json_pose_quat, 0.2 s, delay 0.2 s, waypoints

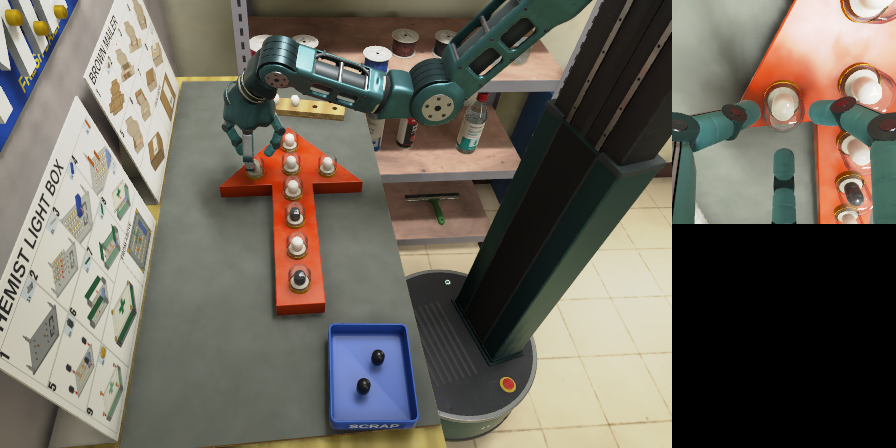R 555 -195 99, 0 0 -100, -64 77 -1, 44, tips 0 -30 152, 27 15 151, -26 15 152. Base. Camera 679 545 751, -26 -60 -76, -94 33 6
{"arm": {"position": [0.555, -0.195, 0.099], "rotation": [0.001, -0.343, 0.939, -0.002], "gripper": 0.044, "thumb": [0.000, -0.030, 0.152], "index": [0.027, 0.015, 0.151], "middle": [-0.026, 0.015, 0.152]}, "base": [0.000, 0.000, 0.000]}

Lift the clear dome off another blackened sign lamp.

{"arm": {"position": [0.546, -0.166, 0.114], "rotation": [-0.001, -0.391, 0.920, 0.002], "gripper": 0.046, "thumb": [0.000, -0.031, 0.153], "index": [0.027, 0.015, 0.152]}}
